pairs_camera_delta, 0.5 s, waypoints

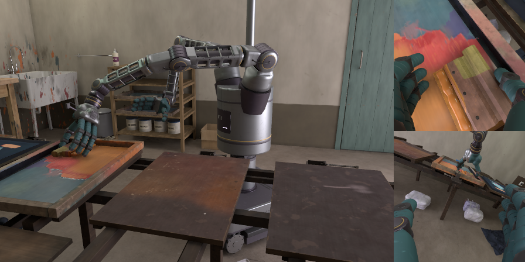R -328 -131 2155, -32 34 -89, -89 -44 15, 202, tips 0 -119 232, 37 116 235, 0 116 235, -37 116 235. L -633 78 1562, -35 90 -27, -72 -7 69, 163, tips 0 99 231, 37 -92 234, 0 -92 234, -37 -92 234. Camera 548, -1 -96 -28

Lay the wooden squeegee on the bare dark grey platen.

R: position x=+0 y=+0 z=+0 rotation rx=+0.0 ry=+0.0 rz=+0.1 | L: position x=+39 y=-1 z=+7 rotation rx=-0.4 ry=-10.6 rz=-3.4 grip=-37 thumb thumb_x=+0 thumb_y=-29 thumb_z=+3 index index_x=+0 index_y=+11 index_z=+2 middle middle_x=+0 middle_y=+11 middle_z=+2 ring ring_x=+0 ring_y=+12 ring_z=+2
